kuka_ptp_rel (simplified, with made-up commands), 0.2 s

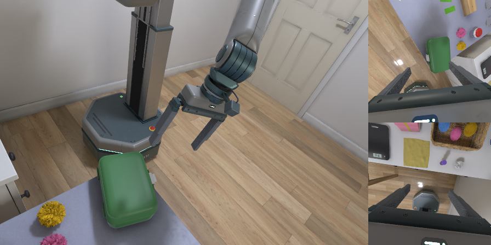R joints 102 5 -84 63 -82 102 -120, 686 27 399, 0 0 -100, 0 -100 0, 128. L joints 8 110 -48 78 143 -49 26, 397 797 211, 30 -13 -94, 88 -34 33, 128. Torso joints 728. Camera 748 1062 666, -61 -45 -65, -72 66 22

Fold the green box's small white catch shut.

END
